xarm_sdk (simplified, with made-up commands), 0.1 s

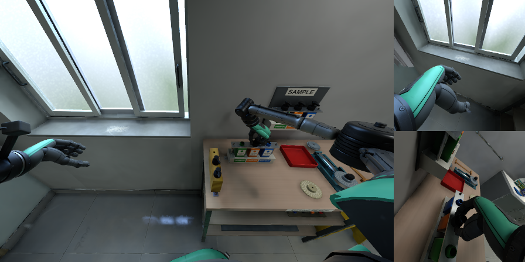R 460 -446 130, 0 0 -100, -47 -88 0, 24, tips 9 27 123, 24 65 125, 7 67 125, -10 41 58, -22 41 52. L 467 254 254, 25 -51 -82, -91 -42 -1, 64, tips 15 -7 124, 21 -86 125, 4 -86 126, -12 -87 121, -28 -89 109. Base. Camera 103 -25 599, 72 -22 -65, -28 -96 1
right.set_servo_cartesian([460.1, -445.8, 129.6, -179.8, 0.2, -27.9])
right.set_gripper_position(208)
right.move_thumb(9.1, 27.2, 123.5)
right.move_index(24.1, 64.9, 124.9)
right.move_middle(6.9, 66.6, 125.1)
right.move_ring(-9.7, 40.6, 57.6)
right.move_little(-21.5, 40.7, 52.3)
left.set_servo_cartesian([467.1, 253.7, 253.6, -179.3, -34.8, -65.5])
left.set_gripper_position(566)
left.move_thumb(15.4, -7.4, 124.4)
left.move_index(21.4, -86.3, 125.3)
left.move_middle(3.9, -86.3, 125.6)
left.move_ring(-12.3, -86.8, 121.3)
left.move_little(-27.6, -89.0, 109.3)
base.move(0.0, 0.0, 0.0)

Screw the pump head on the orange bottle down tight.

right.set_servo_cartesian([459.6, -444.8, 129.4, -179.8, 0.1, -29.9])
right.set_gripper_position(69)
right.move_thumb(19.7, 47.0, 118.6)
right.move_index(22.1, 56.8, 122.9)
right.move_middle(5.6, 56.2, 121.1)
right.move_ring(-9.8, 41.4, 56.5)
right.move_little(-21.3, 41.1, 51.6)
left.set_servo_cartesian([466.8, 254.2, 253.6, -179.3, -34.8, -65.5])
left.set_gripper_position(567)
left.move_thumb(15.5, -7.3, 124.4)
left.move_index(21.3, -86.5, 125.3)
left.move_middle(3.9, -86.5, 125.6)
left.move_ring(-12.2, -86.1, 121.2)
left.move_little(-27.5, -89.1, 109.6)
